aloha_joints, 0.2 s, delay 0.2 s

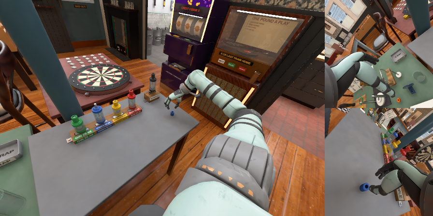R joints -12 70 29 89 134 -95 -34, 351 -543 66, 1 0 -100, 67 74 1, 30, tips 13 18 104, 18 60 105, 3 61 105. L joints 97 75 -61 113 108 -101 93, 515 204 284, 0 0 -100, -100 0 0, 81, tips 13 10 103, 18 -89 104, 3 -90 105. Torso joints 234. Base. Head -52 37. Camera 116 -70 516, 40 -63 -67, -78 -61 11
[1.687, 1.304, -1.062, 1.968, 1.893, -1.757, 1.616, 1.00, 0.013, 0.010, 0.103, 0.018, -0.089, 0.104, 0.003, -0.090, 0.105, -0.218, 1.229, 0.511, 1.560, 2.331, -1.665, -0.587, 0.37, 0.013, 0.018, 0.104, 0.018, 0.060, 0.105, 0.003, 0.061, 0.105, 0.234, 0.000, 0.000, 0.000, -0.914, 0.648]

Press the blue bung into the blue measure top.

[1.687, 1.304, -1.062, 1.968, 1.893, -1.757, 1.616, 1.00, 0.013, 0.010, 0.103, 0.018, -0.089, 0.104, 0.003, -0.090, 0.105, -0.233, 1.206, 0.514, 1.549, 2.315, -1.665, -0.612, 0.38, 0.013, 0.017, 0.104, 0.018, 0.060, 0.105, 0.003, 0.061, 0.105, 0.234, 0.000, 0.000, 0.000, -0.914, 0.648]
